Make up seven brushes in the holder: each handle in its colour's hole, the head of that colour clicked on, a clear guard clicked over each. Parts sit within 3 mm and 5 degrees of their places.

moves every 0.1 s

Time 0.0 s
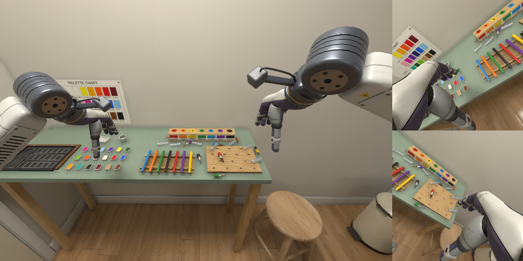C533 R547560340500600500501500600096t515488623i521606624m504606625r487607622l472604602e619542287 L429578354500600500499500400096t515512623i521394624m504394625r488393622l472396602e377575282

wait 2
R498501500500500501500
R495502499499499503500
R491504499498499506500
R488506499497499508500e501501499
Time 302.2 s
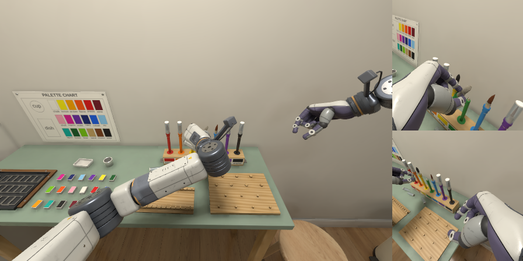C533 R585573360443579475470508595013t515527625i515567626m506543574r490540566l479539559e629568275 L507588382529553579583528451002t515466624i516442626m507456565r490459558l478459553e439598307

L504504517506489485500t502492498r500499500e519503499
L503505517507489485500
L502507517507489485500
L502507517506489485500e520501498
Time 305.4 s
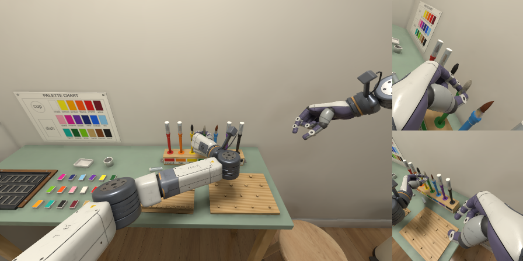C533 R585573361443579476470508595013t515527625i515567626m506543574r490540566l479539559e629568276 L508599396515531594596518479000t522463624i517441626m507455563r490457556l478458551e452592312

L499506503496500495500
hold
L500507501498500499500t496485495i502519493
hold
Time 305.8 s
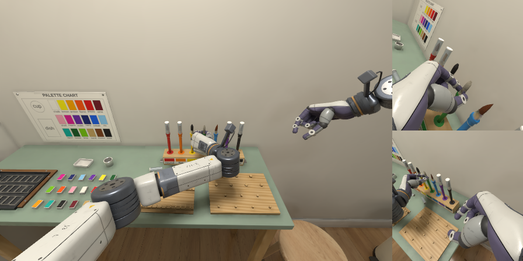C533 R585573360443579475470508595013t515527625i515567626m506543574r490540566l479539559e629568276 L508598396516532593597514478000t520463624i516441626m507455563r490457556l478458551e452592311

hold
L500503502498500496500
L499500502497500493500t498488496i502514495
L499500501497500494500t500496499i501505499
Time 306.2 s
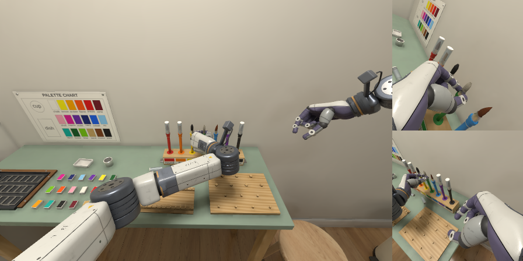C533 R585573360443579475470508595013t515527625i515567626m506543574r490540566l479539559e629568275 L508598396518533593597508478001t519464624i516441626m507455563r490457556l478458551e451592311

Lt501501500i500499500
Lt501503500i499497500
Lt501504500i499495500
Lt498509499i499491499m500502503r500501502l501502504
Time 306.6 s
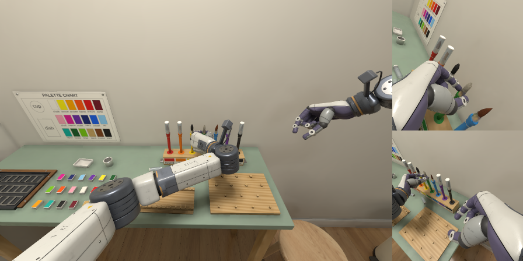C533 R585573360443579475470508595013t515527625i515567626m506543574r490540566l479539559e629568275 L508598396519534592597507478007t520468625i515437626m507455563r490457556l478458551e451592311

Lt497507500m500501504r500502506l500501503
Lt496504500i500497499m500501508r500501504l501502506
L500499499l500501503
L498497493499503501500t498500500i500501500m500500503r500500502
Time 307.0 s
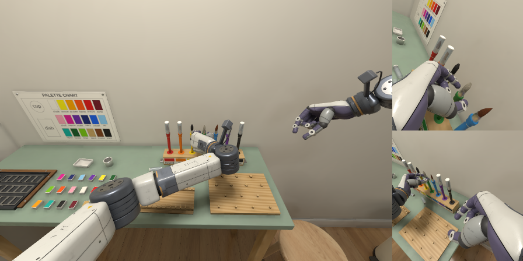C533 R585573360443579475470508595013t515527625i515567626m506543574r490540566l479539559e629568275 L508598395519534592597507478014t516474624i515432625m507457571r490459561l478461556e451592311

L496495486498507502500m499500502l500500502
L492491476496511503500m499500502r500500502e465500501
L488488468495515504500r500500502e454499499
L480487460494517505500m500500502r500500502l501500502e445497496
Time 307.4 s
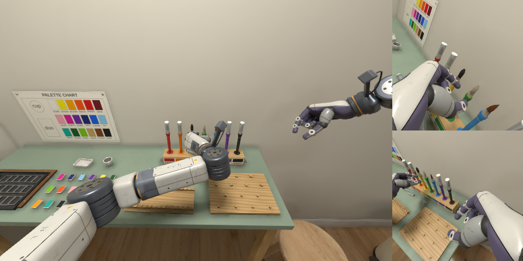C533 R585573360443578475470508595013t515527625i515567626m506543574r490540566l479539559e629568275 L505594384533540586592509461014t515474624i515432625m506457573r490459564l478461558e438592310

L472489457493518506500r500500502e439496491
L462493462493518506500e433495484
L453498471493518505500m500499501r500501501e426493476
L447505483494518505500r500501501e423489467
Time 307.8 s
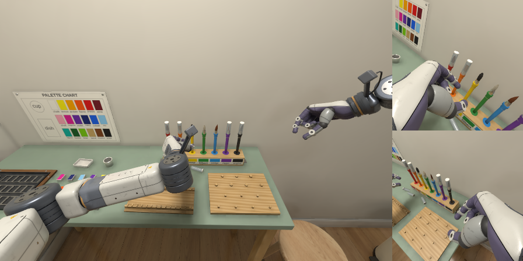C533 R585573360443578475470508595013t515527625i515567626m506543574r490540566l479539559e629568275 L489592369549551571578511438014t515474624i515432625m506457574r490459565l479461560e411590304

L445512494494517505500e427484461
L446518504493517505500e434481457
L448523511493518505500e445480457
L452527516494518505500e458481462
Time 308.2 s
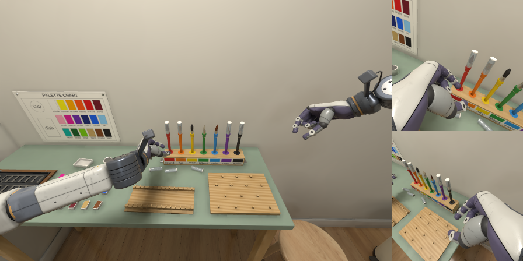C533 R585573360443579475470508595013t515527625i515567626m506543574r490540566l479539559e629568275 L468601371560561552559510420015t515474624i515432625m506456574r490460566l479461560e384583288

L456531518494517505500e470484470
L461537520493517505500e481486481
L468541520493517505500e491487493
L478540517494517505500
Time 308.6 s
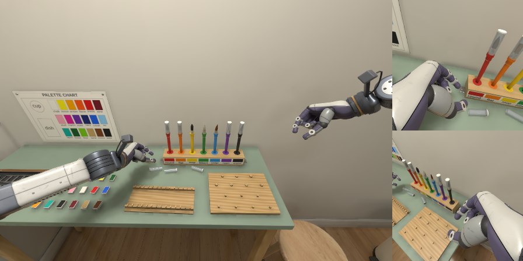C533 R585573360443579475470508595013t515527625i515567626m506543574r490540566l479539559e629568275 L453617378565569530538505407015t515474624i515432625m506456574r490460566l479461560e375577279

L488535512494517505500
L496527508495515504500
L499518505496512504500
L500510502
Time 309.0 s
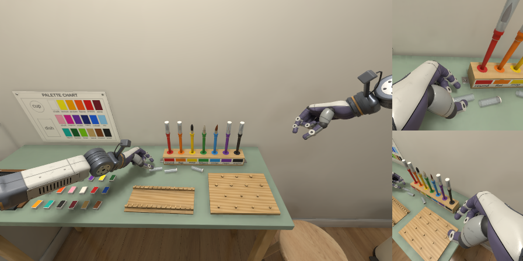C533 R585573360443579475470508595013t515527625i515567626m506543574r490540566l479539559e629568275 L451627380566574513519500402015t515474624i515432625m506456574r490460566l479461560e377572283

L501503500499503501500
hold
hold
hold
L501506501
